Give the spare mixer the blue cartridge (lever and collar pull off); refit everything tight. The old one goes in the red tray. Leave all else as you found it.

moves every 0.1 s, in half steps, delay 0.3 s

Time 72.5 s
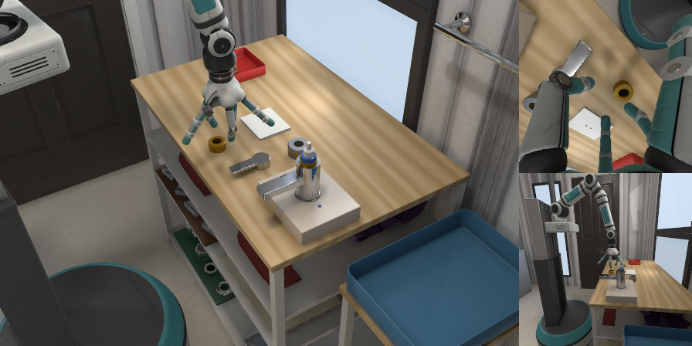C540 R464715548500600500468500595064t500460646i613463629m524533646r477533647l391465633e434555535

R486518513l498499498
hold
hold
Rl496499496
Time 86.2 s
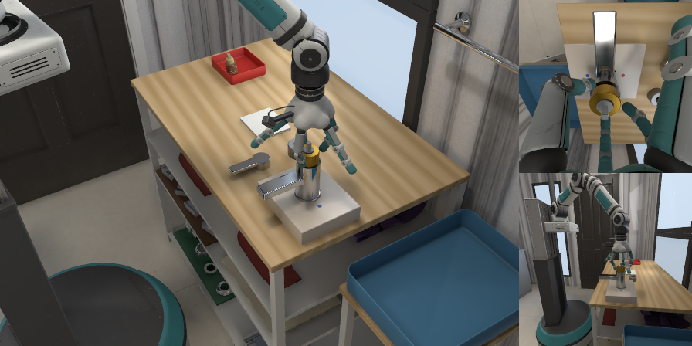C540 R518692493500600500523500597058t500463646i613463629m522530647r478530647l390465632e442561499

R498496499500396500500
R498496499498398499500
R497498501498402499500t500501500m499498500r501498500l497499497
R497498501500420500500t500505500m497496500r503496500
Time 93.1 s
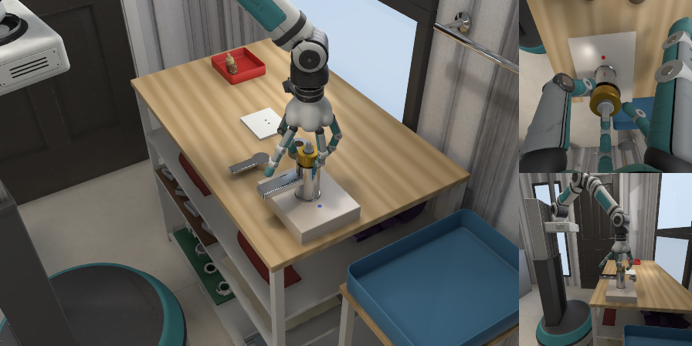C540 R518692493500600500595500468058t500463647i612464630m522530647r478530647l388464630e442561499

R497498501498398499500i500500499
R497498501498398499500i502499498
R497498501500396500500i502499498
R498496499500396500500
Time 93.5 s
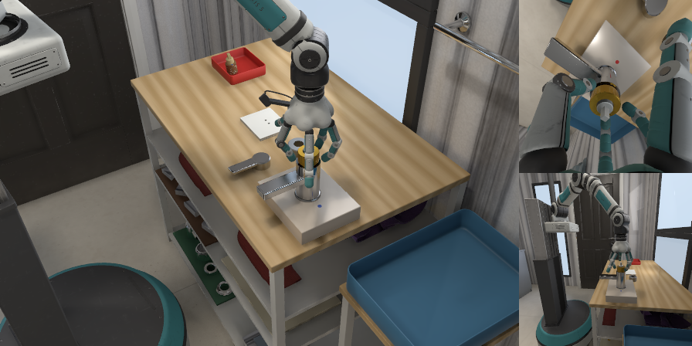C540 R518692493500600500590500544058t500463647i609464632m522530647r478530647l388464630e442561499

R498498499500398500500i504499496
R497498501500398500500i504499496
R497498501500396500500
R497498501498396499500
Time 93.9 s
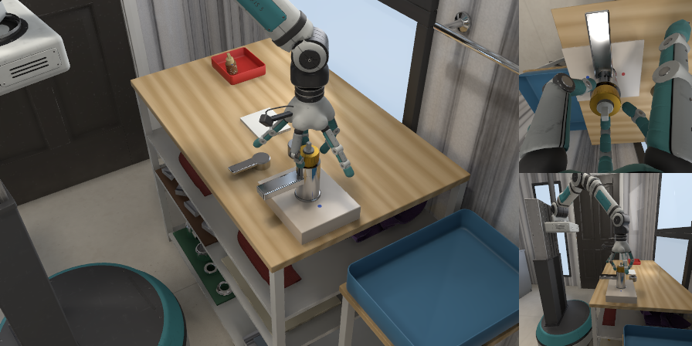C540 R518692493500600500533500594058t500463647i609464632m522530647r478530647l388464630e442561499

R497498501498398499500i503499498
R497496501500398500500
R497496501500396500500
R497498501500400500500t500503500m499499500r501498500
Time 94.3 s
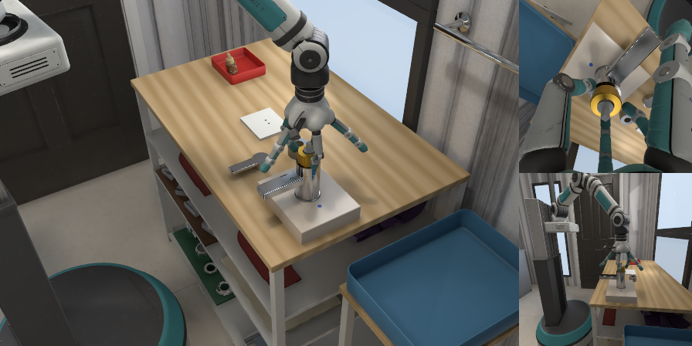C540 R518692493500600500457500590058t500463647i610464631m522530647r478530647l388464630e442561499

R497498501500422500500t500506500i501500499m497496500r503496500
R497498501500446500500t500506500r503496500
R497498501500472500500t500506500m497496500r503496500
Rt500505500m497496500r503496500
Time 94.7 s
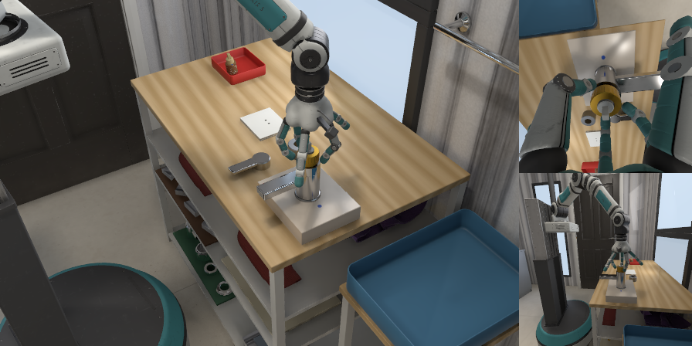C540 R518692493500600500409500541054t500466647i612463629m521529647r479528647l388464630e442561499

Rt500501500m497496500r503496500
R497498501501504498500t500511495i498501502m494492496r505493496l502500502
R497498501501522498500t500521489i495501504m489486492r510486492l505501505
R497498501500548500500t500523488i494502505m489485491r510486491l506502505
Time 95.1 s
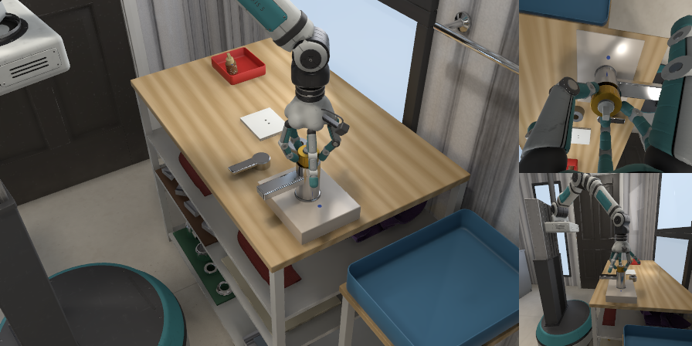C540 R518692493500600500404500529044t500471648i613464629m518525647r482524647l388464630e442561499

R497496501500574500500t500520490i494502505m490486492r509487493l506502505
R497496501500592500500i494502505l506502505
R496496499500602500500t500520490i494502505l506502505
R497496501500604500500i494502504r509487493l506502504
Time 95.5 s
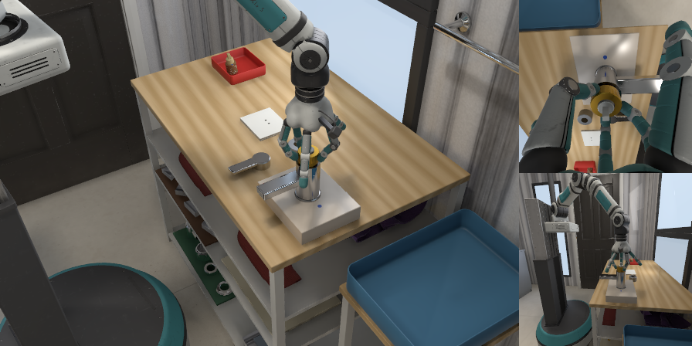C540 R518693493500600500419500559041t500472646i607465634m518524646r483523646l394465635e442561499

R497496501500602500500t500520489i494502504
R496496502500602500500i493502504l503501502
R496496502500604500500i493502504l505502503
R496496502500604500500t500521489i493502504m489485491r509486492l506502503
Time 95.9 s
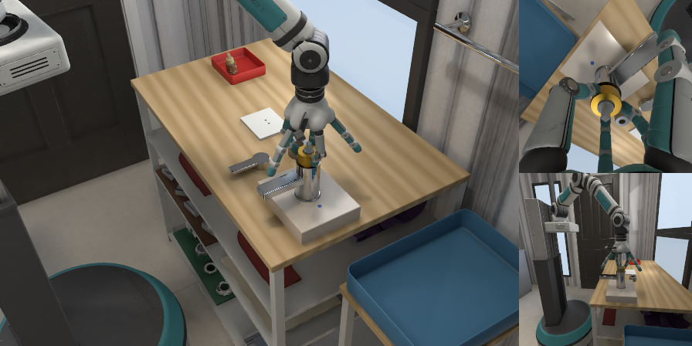C540 R518693493500600500483500598041t500472646i600468639m518524646r483523646l401468640e442561499

R496496502500602500500t500522488i494502503r510486492l504501502
R497496501500602500500i495502503m489484491r510485492l504501502
R499496502501602498500l504501502
R499496502501604498500
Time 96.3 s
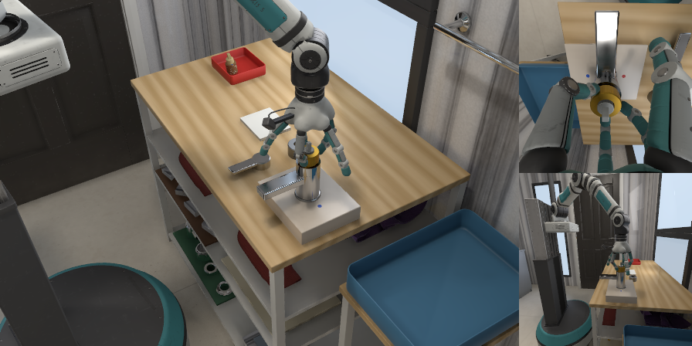C540 R518693493500600500557500582041t500472646i592470644m517524646r483523646l406470643e442561499

R499496502500604500500
R499496502500602500500
R499496502500602500500
R499496502501604498500
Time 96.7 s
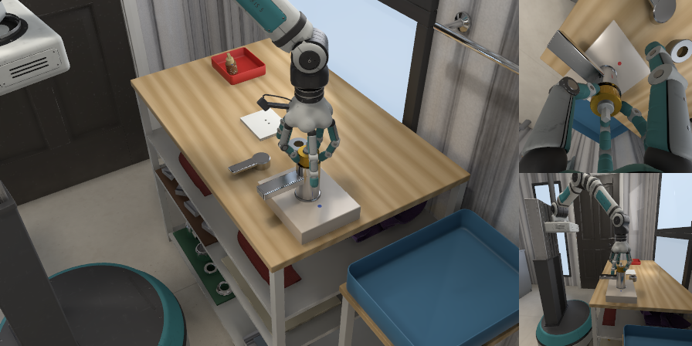C540 R518693493500600500598500518041t500472646i589471645m517524646r483523646l409470645e442561499

R499496502501604498500
R499496502500602500500
R499496502500602500500t500522488r512485491l501501500
R499496502501604498500
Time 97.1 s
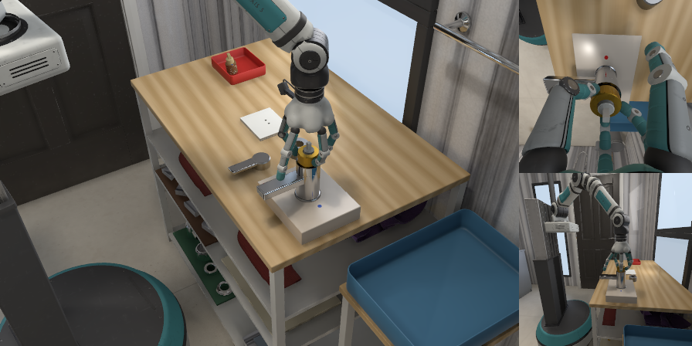C540 R517693493500600500583500444041t500472646i589471645m517524646r483523646l410470645e442561499

R499496502501604498500
R500496500500602500500
R500496500500602500500m490483490r511485491
R500496500498604499500
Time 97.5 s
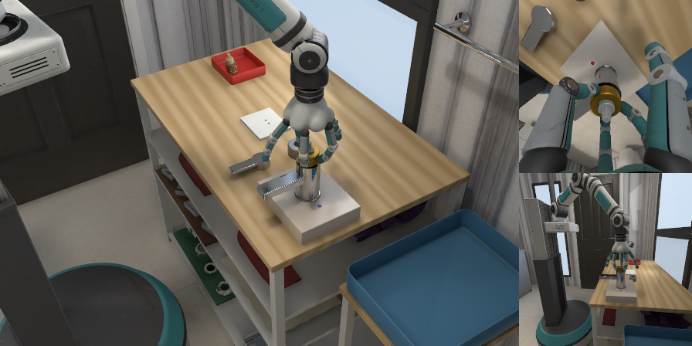C540 R517693493500600500520500402041t500472646i589471645m517524646r483523646l411471645e442561499

R500496500498604499500
R498496499501602498500
R498496499501602498500t500523487m488482489r511483490
R498496499500600500500t500524487m487481489
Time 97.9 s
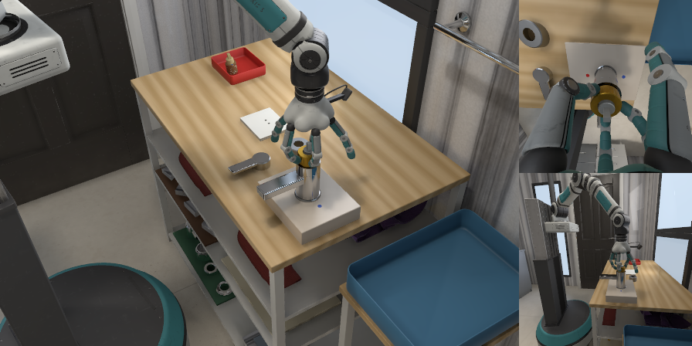C540 R518693493500600499445499416041t500473646i589471645m518524646r483523646l411471645e442562499

R498496499500584500500r511483490
R498496499500562500500
R497496501500534500500
hold
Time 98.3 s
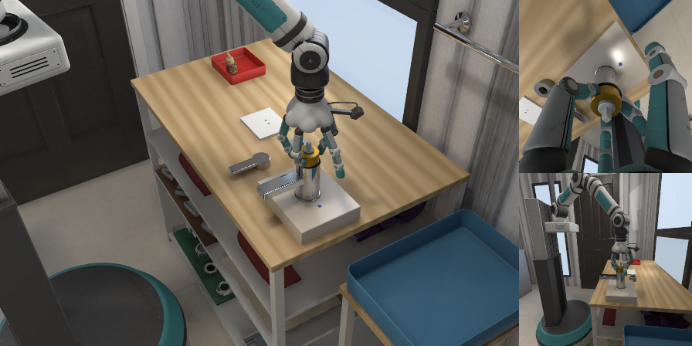C540 R518693493500600500404500473041t500473646i589471645m518524646r484523646l411471645e442562499

hold
R497496501498498499500t500518491m490485492r509487493
Rt500506497m497495498r503495498
Rt500499500m501500500r500501500
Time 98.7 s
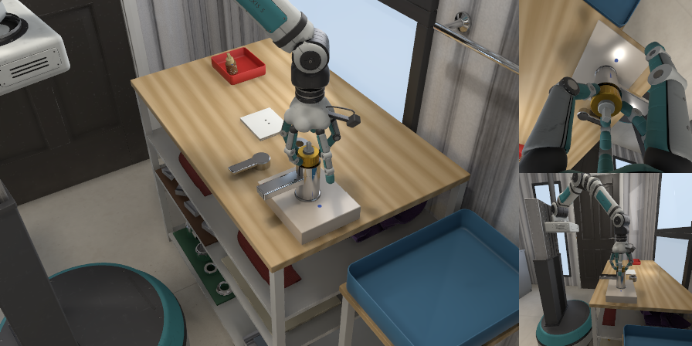C540 R518693493500600500401500487041t500473646i589471645m518524646r483523646l411471645e442562499

R498496499
Rm500501500r500501500
R497496501500496500500t500500499m500501500
R496496499500476500500t500497500i502499499m502502500r499502500l498499499
R496498499500452500500t500493500i509497495m504505500r496505500l491497495
R497498501500426500500t500493500i513496492l487496493
